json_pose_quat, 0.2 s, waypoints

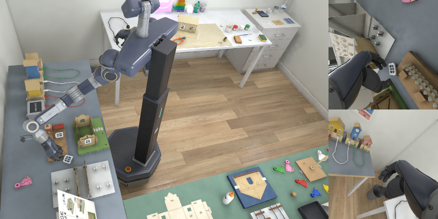R 331 -258 1060, 25 6 -97, 93 25 26, 17, tips 15 31 124, 24 63 126, 6 63 125, -10 40 66, -21 40 59. L 186 564 814, -26 -55 -79, 73 -65 21, 40, tips 15 -20 124, 24 -75 126, 6 -74 125, -9 -40 66, -21 -39 60. Base. Camera -506 1072 2147, 19 -65 -74, -88 -45 17
{"right": {"position": [0.331, -0.258, 1.060], "rotation": [0.081, 0.604, 0.786, 0.102], "gripper": 0.017, "thumb": [0.015, 0.031, 0.124], "index": [0.024, 0.063, 0.126], "middle": [0.006, 0.063, 0.125], "ring": [-0.010, 0.040, 0.066], "little": [-0.021, 0.040, 0.059]}, "left": {"position": [0.186, 0.564, 0.814], "rotation": [0.219, 0.876, 0.357, -0.238], "gripper": 0.040, "thumb": [0.015, -0.020, 0.124], "index": [0.024, -0.075, 0.126], "middle": [0.006, -0.074, 0.125], "ring": [-0.009, -0.040, 0.066], "little": [-0.021, -0.039, 0.060]}, "base": [0.000, 0.000, 0.000]}

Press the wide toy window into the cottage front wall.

{"right": {"ring": [-0.010, 0.041, 0.065], "little": [-0.021, 0.040, 0.058]}, "left": {"position": [0.179, 0.561, 0.806], "rotation": [0.187, 0.894, 0.316, -0.255], "gripper": 0.055, "thumb": [0.015, -0.012, 0.124], "index": [0.024, -0.082, 0.126], "middle": [0.006, -0.082, 0.125], "ring": [-0.010, -0.040, 0.066]}}
